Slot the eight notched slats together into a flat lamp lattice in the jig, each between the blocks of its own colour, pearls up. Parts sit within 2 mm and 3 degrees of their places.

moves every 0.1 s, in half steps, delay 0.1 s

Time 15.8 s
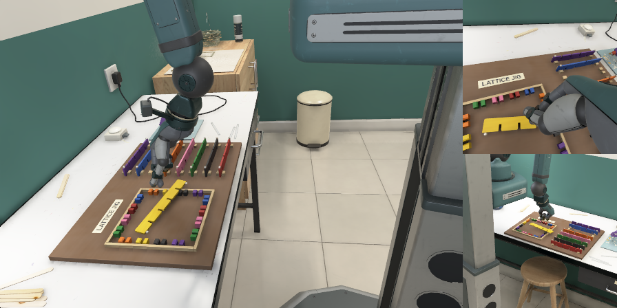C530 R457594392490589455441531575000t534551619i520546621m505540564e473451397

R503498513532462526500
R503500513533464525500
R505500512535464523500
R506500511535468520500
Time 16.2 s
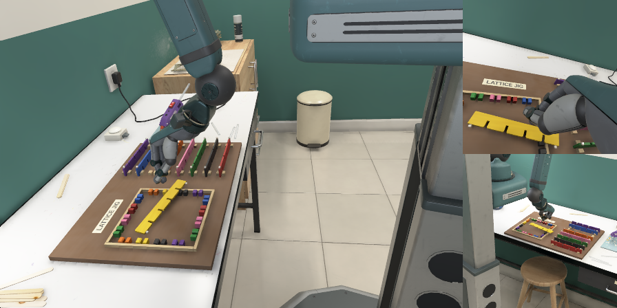C530 R457594395484595475419501558000t534551619i520546621m505540564e472457399

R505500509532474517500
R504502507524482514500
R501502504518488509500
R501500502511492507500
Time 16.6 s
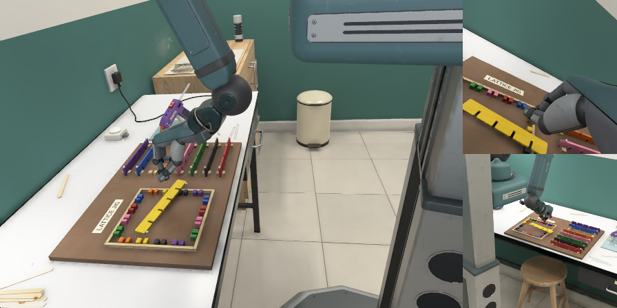C530 R458594398475597492411481540000t534551619i520546621m505540564e471465401

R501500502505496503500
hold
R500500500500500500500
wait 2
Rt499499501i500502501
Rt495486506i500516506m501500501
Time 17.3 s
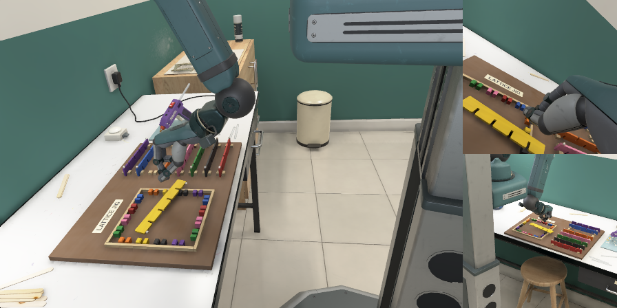C530 R458594398474596495410477537000t534551619i520546621m505540564e471467401

Rt491466509i500537508m501501505
Rt488449506i497546504m501500506
Rt485450499i496544497m500502508
Rt488465496i495527495m500503506
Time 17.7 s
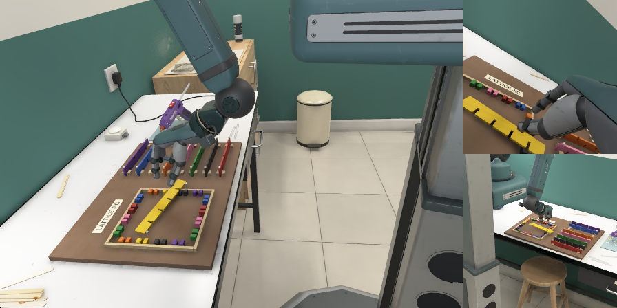C530 R458594398474596495410477537022t527523628i520579629m506541568e471467401

Rt493482496
hold
hold
Rt500511501i500485501
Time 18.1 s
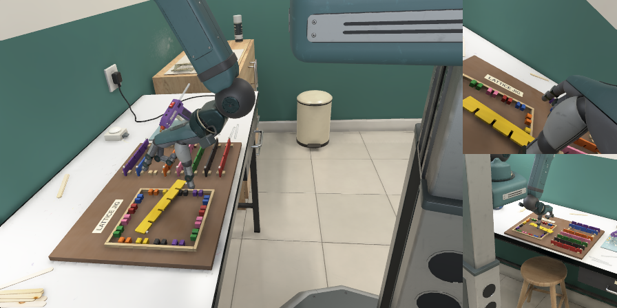C530 R458594398474596495410477537070t515489623i516605624m506543574e471467401

Ri500483501
Rt500515501i500485501
Rt500512500i500487500
Rt500512500i500486500
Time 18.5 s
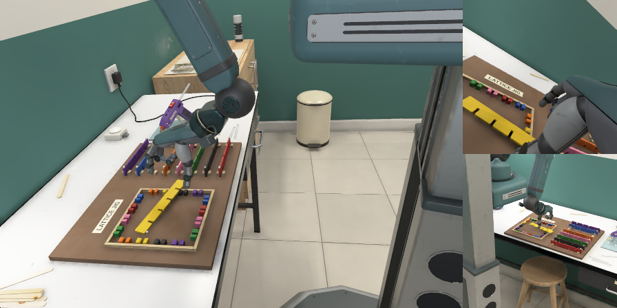C530 R458594398474596495410477537050t516501625i515589625m506544574e471467401

Rt500513500i500488500
Rt500512500i500488500
Rt500510500i500496500
Rt500509500i500495500
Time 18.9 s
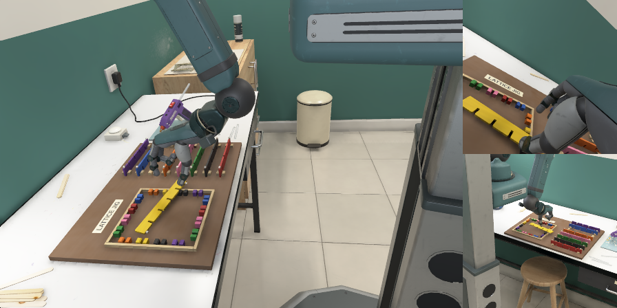C530 R458594398474596495410477537028t516516625i515573625m506544574e471467401

Rt500501500i500496500
Rt500510498i501485497m500500498
Rt500502500i500498500m500500501
Rt501514497i501490497m500500499
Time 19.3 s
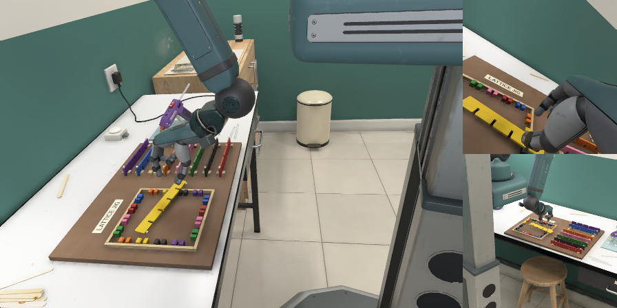C530 R458594398474596495410477537015t515524624i516564624m506544573e471467401

Rt500499501i499507502m500500501
Ri499505501
hold
hold
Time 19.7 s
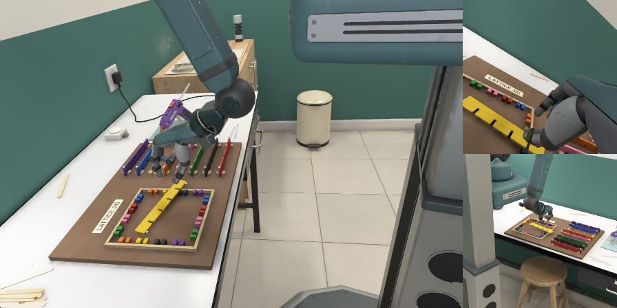C530 R458594398474596495410477537015t515526624i515568625m506544574e471467401

R501502502501500502500
R503504503503500503500
R503510503504500505500
R503514503502500506500
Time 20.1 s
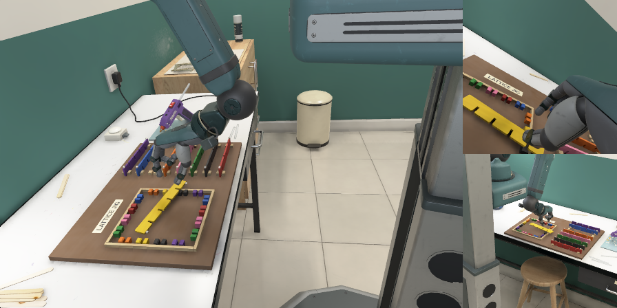C530 R458595399472596496410475537017t515524625i515569625m506544574e471468401

R503520500
R500522500
R500526500
R500526500
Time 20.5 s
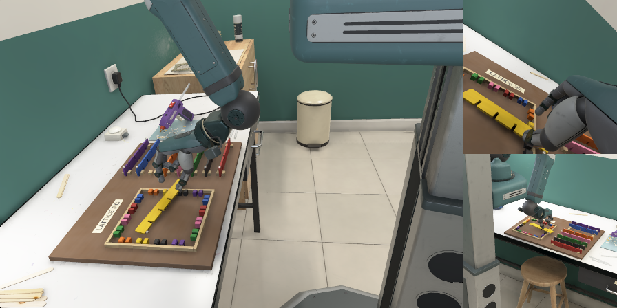C530 R459599399470595497411473537017t515524625i515569625m506544574e470474401

R501522502
R500518500
R500514500
R500510500
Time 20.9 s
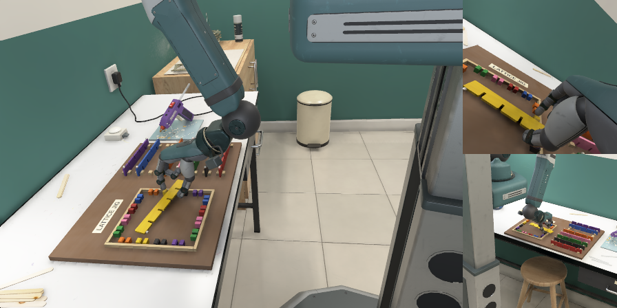C530 R459604399470595497411473537017t515524625i515569625m506544574e470479401

R500508500
hold
hold
Rt500506500i500495500
hold
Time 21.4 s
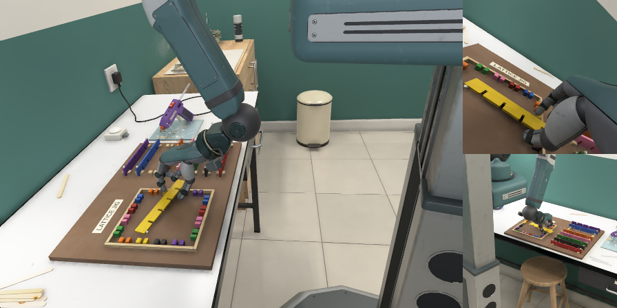C530 R459605399470595497411473537017t515525625i515569625m506544574e470480401

Rt500506500i500495500
R501502502t500505500i500495500
Rt500503499i500496499
Rt500506498i501493498m500500497
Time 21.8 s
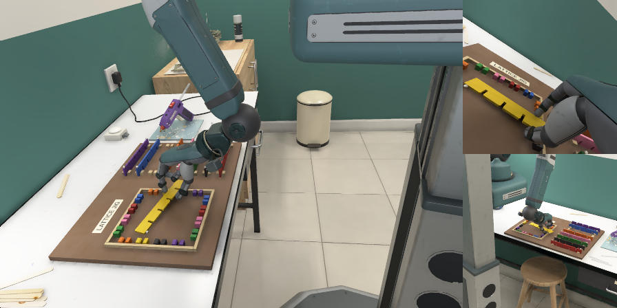C530 R459605399470595497411473537010t515530625i515566626m506544574e470481401

R500502500
Rt500507498i501491498m500500497
Rm500500497
Rm500500497
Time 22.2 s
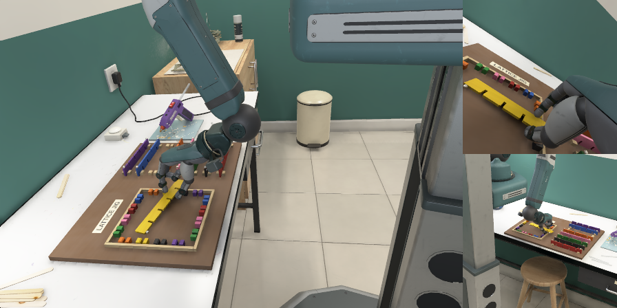C530 R459605399470595497411473537009t515531624i515564625m506544571e470481401

Rm500500497
R500500500
R500498500m500500497
R500494500
R500492500
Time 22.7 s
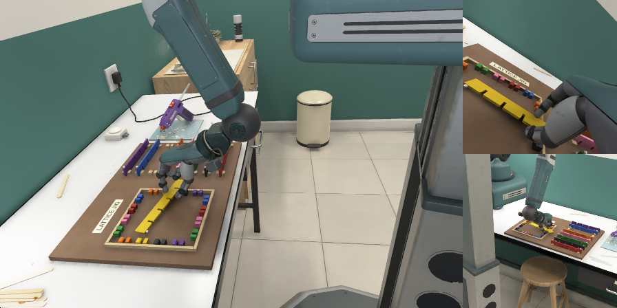C530 R459605399470595497411473537007t515531624i515562625m506544567e470480401

R500490500m500501498
R500488500t500502500
R500484500
R500482500t500499502i500501502m500499510
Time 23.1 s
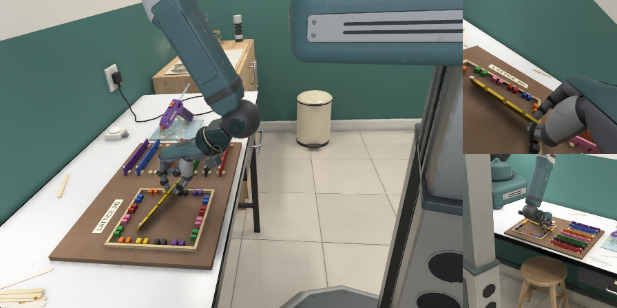C530 R459603399470595497411473537000t516537623i516557624m506545564e470478401

R500482500t500500502
R500482500t500501501i500499501
R500484500t499505500i500495500
R500488500t499506500i500495500
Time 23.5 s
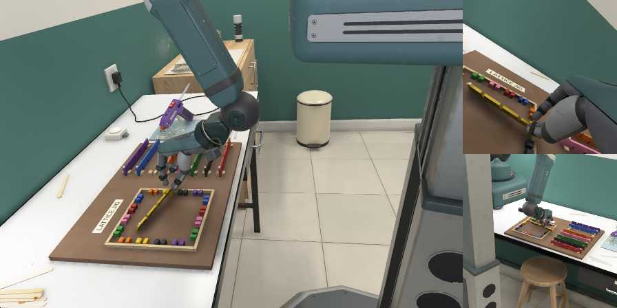C530 R459599399470595497411473537000t515537625i516558626m506543574e470474401

Rt500505500i501495500
R500498500t501503499i501497499
Rt501507497i501492497m500500498
Rt501505498i501494498m500500497
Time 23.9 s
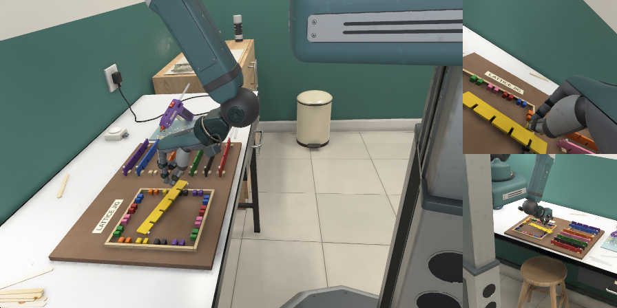C530 R459597399470595497411473537000t515541625i517553626m506544574e470473401

Rt500504499m500500497
R500498500m500500497
Rm500500497
R500496500i500496499m500500497
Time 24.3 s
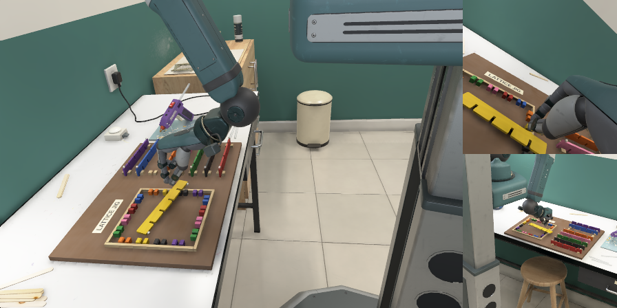C530 R459597399470595497411473536000t515541624i517552626m506544571e470472401

hold
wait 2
Rt501502499i501498499
Rt500494500i499506500m500500503
Rt500485500i498518501m500500505
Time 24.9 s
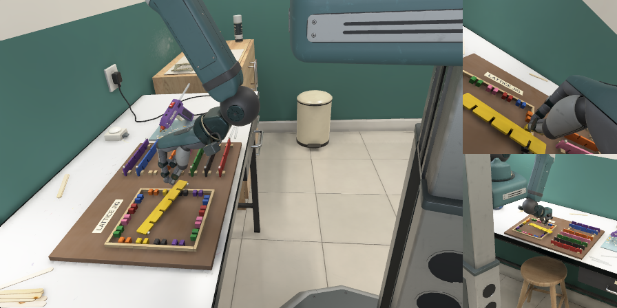C530 R459597399470595497411473536000t515541625i516552626m506544568e470472401

Rt500482500i499518500m500500506
Rt500487500i499513500m500500503
Rm500500502
hold
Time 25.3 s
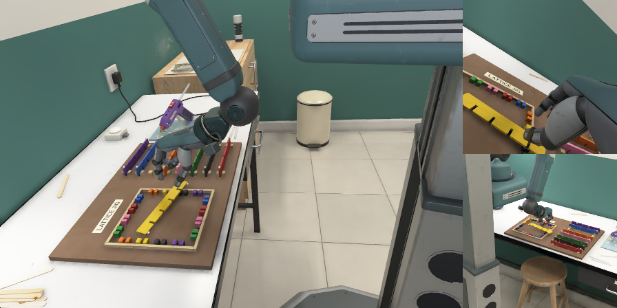C530 R459597399470595497411473536016t515525625i515569626m506543574e470472401

hold
hold
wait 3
R501504502
R503510500
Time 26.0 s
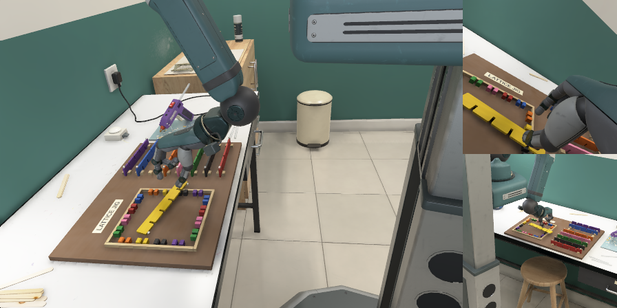C530 R459597399470595497411473537019t515523624i515571626m506543575e470472401

R504514499
R504516499
R502520499
R502522499
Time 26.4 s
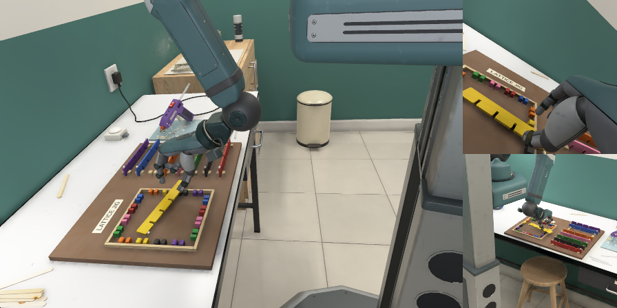C530 R459600399470595497411473537019t515523624i515571626m506543575e470475401

R500520500
R500518500
R501514502
R500510500
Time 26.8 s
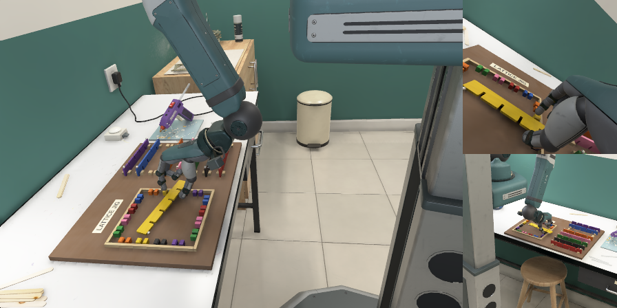C530 R459604399470595497411473536019t515523624i515571626m506543575e470480401

R500506500
R500504500
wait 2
R498502501
R500500500
R502500499
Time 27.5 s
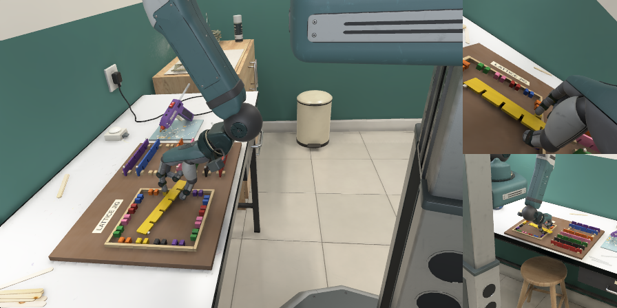C530 R460605399470595497411474537018t515524624i515571626m506543575e470481401

R505500496497500500500
R506500495496502501500
R506500495
hold
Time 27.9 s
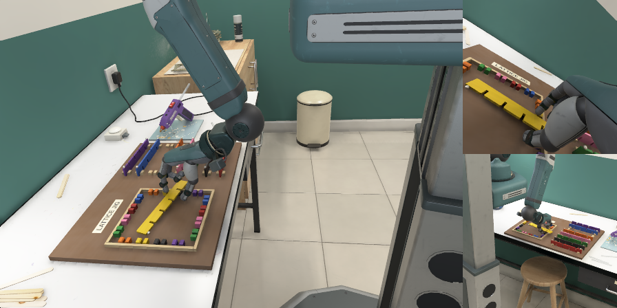C530 R460605398470595495411474538018t515524624i515571626m506543575e470481401

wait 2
Rt500503499i500496499
Rt501513497i502486496m500500498
Rt502524493i503476492m500500497
Rt503529489i504472488m500500497
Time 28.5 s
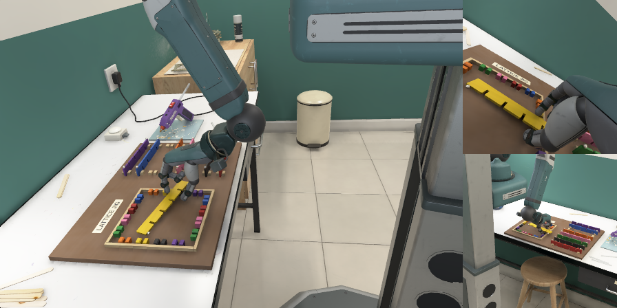C530 R461605398470595495411474538013t515527623i516566625m507543574e470481401

Rt502522492i503478491m500500497
Rt501519493m500500497
Rt504519493i497475489m500500497
Rt503515495i504479492m500500497
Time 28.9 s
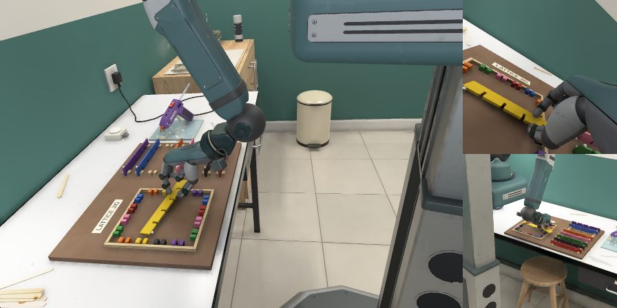C530 R461605398470595495411474538003t515535622i515562624m507544570e470481401

Rt502508497i503486495m500500497
Rt500504499i501491497m500500497
Rt499500500i501495498m500500497
R502498499t500501500i500498499m500500499
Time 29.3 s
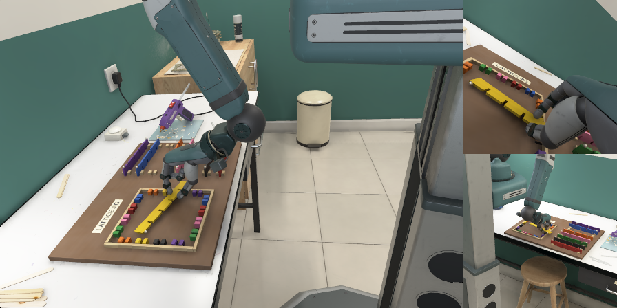C530 R461605398470595495411474538004t517534622i516562625m507544567e470481401

R506498498i500501500m500500502
R507496496t500500499i500503500m500500502
R507496496t500498500i500504501
hold
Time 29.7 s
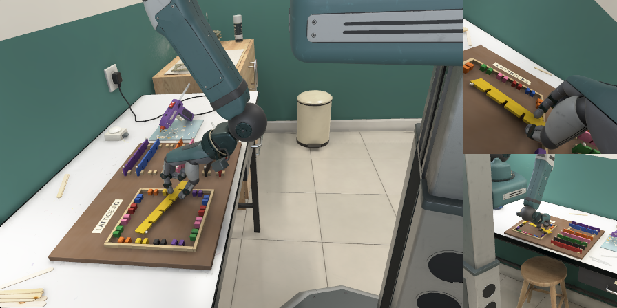C530 R462605397470595495411474538005t516533623i516563624m507544567e470481401

R502500499t500496501m500500502
Rt500495501i500502500m500499503
Rt499495501m500499504
Ri499502500m500499503
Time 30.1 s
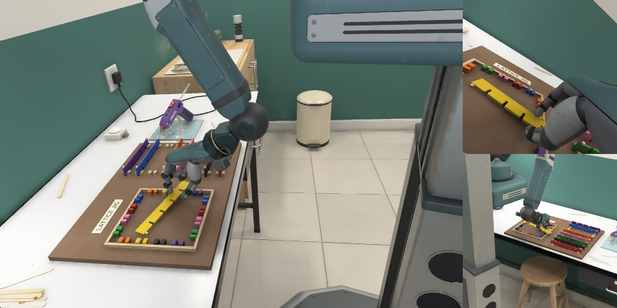C530 R462604397470595495411474538010t516530623i516566625m507543569e470481401

Rt499498501
Rm500500502
R498500501499500498500
R496502501498502494500
R496504501496502493500m499501501
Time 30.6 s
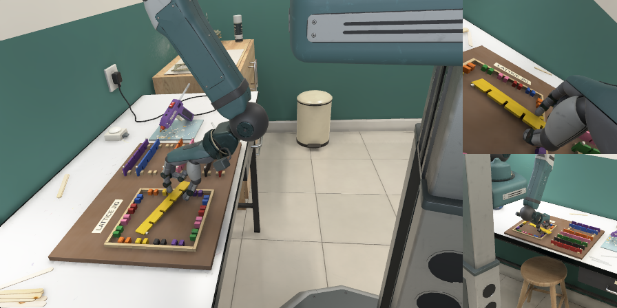C530 R462604397470595495411474538015t515526624i515568625m507542572e470481401

R496504501m499501501
R498502501500500497500
R498502501500500497500m500501501
hold
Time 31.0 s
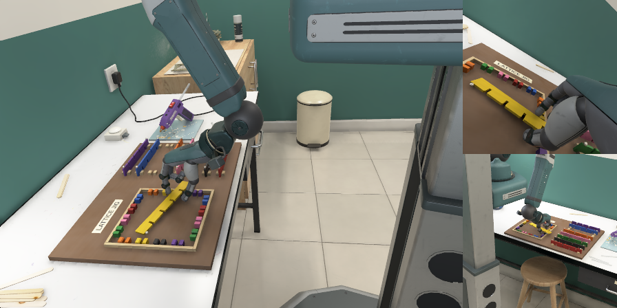C530 R461605397473596493411478539015t515526624i515568625m506543573e470479401

R498502501499500498500
hold
Rt500499500
hold
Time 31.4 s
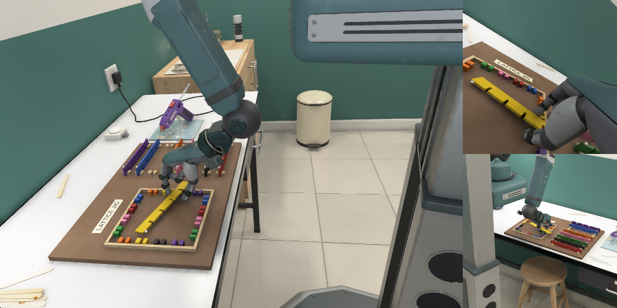C530 R461605397475597493410480539015t515526624i515568625m506544574e470479401

hold
R499502498499500496500
R499502498498500494500
R500502500498500494500
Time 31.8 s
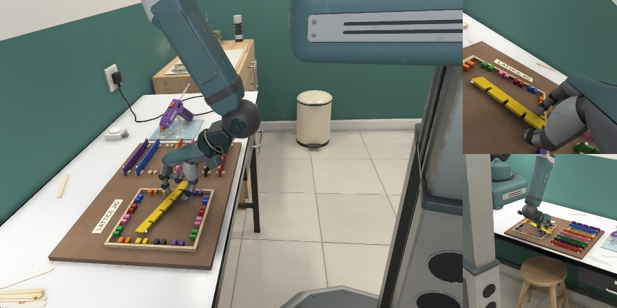C530 R461605397476597493410481539016t515526624i515569625m506544574e470478401

R500502500499500496500
hold
Rt500498500
hold
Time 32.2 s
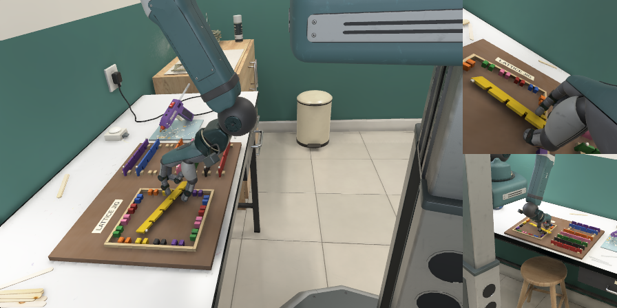C530 R461606397479597492409484539015t515526624i515569625m506544574e470476401

hold
R500500500t500501500i500498500
R498500501t501505499i501494499m500500499
Rt501509498i502490498m500500497
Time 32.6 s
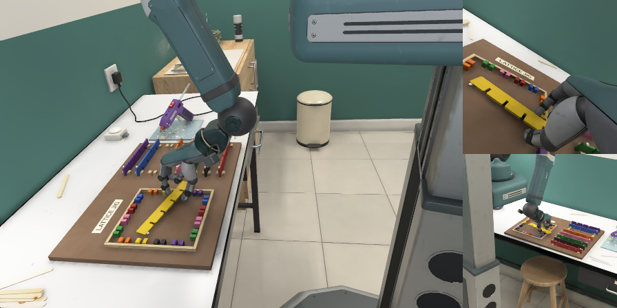C530 R461606397479598492409484539015t515526624i515568625m506544574e470476401

R497500500t501510498i502491498
Ri501492498m500500497
R498500501m500500497
Rt500508498m500500497
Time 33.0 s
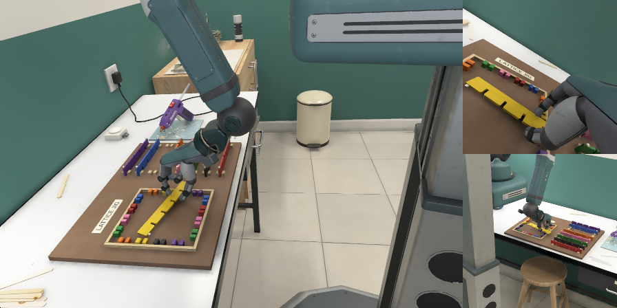C530 R461606397479597492409484539010t516529623i516564625m506544571e470476400

Rm500500497
Rt501509498m500500497
R498498501
Rm500500497
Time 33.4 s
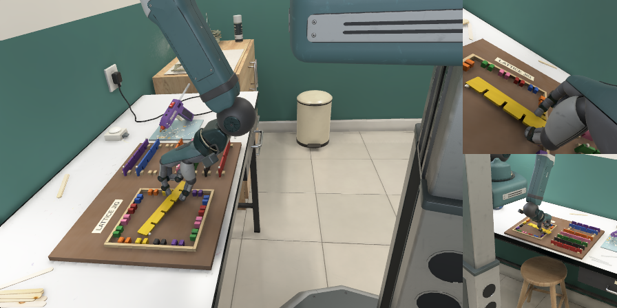C530 R461606397479597492409484539010t515529624i516564625m506544567e470476401

R498498501
R496498501
Rm500501498
hold
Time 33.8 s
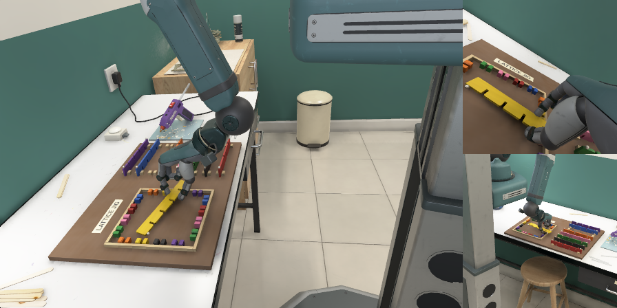C530 R460605397479598492409484539009t515530624i516564625m506544564e470476401

hold
Rt500504499i500496499
Rt499500500i500499500m500499501
Rt500498500i500502500
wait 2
